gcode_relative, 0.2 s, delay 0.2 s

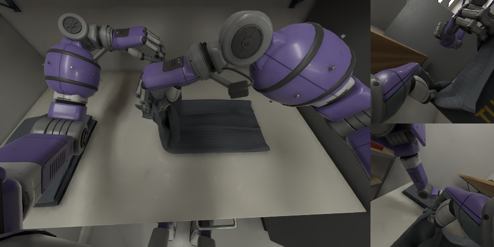R 347 115 1037, -7 35 -94, -19 92 35, 3, tips 14 41 123, 20 59 126, 4 58 126, -12 52 121. L 557 161 1037, 29 -60 -74, -1 77 -63, 0, tips 17 -45 121, 21 -60 125, 4 -58 124, -12 -55 121. Base. Head 9 57. Camera 163 10 1275, 53 8 -84, 15 -99 0

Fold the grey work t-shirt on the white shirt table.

T1 G91 G1 X1.1 Y-5.6 Z4.4 A0.5 B0.0 C-0.1 S0.0
T2 G91 G1 X0.9 Y-4.9 Z4.4 A-0.6 B-0.4 C0.1 S0.0
